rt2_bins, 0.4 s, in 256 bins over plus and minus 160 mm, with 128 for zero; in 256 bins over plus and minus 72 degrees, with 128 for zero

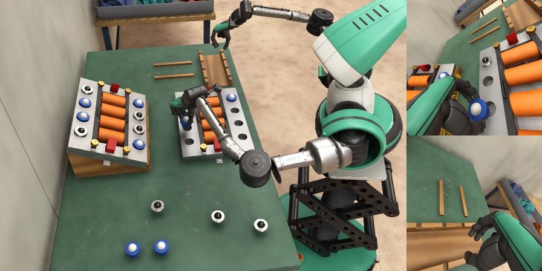R 583 -441 140, 0 0 -100, 96 -27 0, 27, tips 14 25 124, 24 68 126, 6 67 126, -10 40 65, -21 39 59. L 629 30 87, 0 0 -100, -70 71 0, 39, tips 14 -19 124, 24 -72 126, 6 -73 125, -10 -43 55, -22 -42 51. Base. Camera 319 1083 1061, 16 -70 -70, -98 -22 0

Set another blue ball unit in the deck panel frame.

0 128 128 128 128 128 128 183 128 128 128 128 128 128 128 128 128 128 128 128 128 128 128 145 70 121 128 128 128 191 128 128 128 128 128 128 128 128 128 128 128 128 128 128 128 128 128 128
